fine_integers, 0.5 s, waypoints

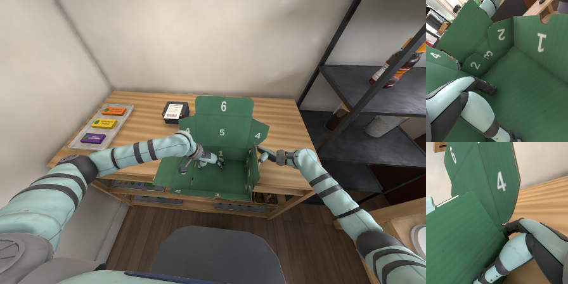R 446 -99 855, -43 85 -31, 90 42 -10, 81, tips 12 -9 104, 17 91 103, 4 90 105. L 416 50 813, 1 -3 -100, -18 98 -3, 81, tips 13 9 103, 18 -88 105, 4 -90 105. Base. Head 6 46. Camera 130 7 1373, 61 7 -79, 10 -99 -1
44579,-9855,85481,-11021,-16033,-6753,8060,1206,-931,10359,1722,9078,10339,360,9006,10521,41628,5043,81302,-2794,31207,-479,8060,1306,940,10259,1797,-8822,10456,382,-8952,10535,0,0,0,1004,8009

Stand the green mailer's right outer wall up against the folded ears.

43526,-9685,86109,-10997,-16028,-6852,8060,1478,-859,10398,1845,8805,10444,351,9002,10524,41448,5207,80454,-2815,31242,-421,7088,1272,628,10314,1780,-8989,10389,382,-8566,10641,6,60,3,1017,8003
